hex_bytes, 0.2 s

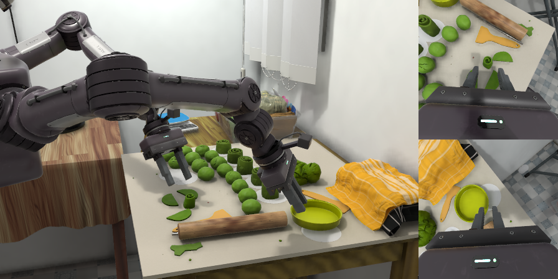R 196 482 910, 51 86 3, -29 20 -93, 18. L -82 490 1066, 41 79 -46, -75 0 -66, 44. Camera 556, 0 34 94, 100 1 0

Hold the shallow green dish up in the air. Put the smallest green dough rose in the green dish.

800800800800800800D68800800800800800800992
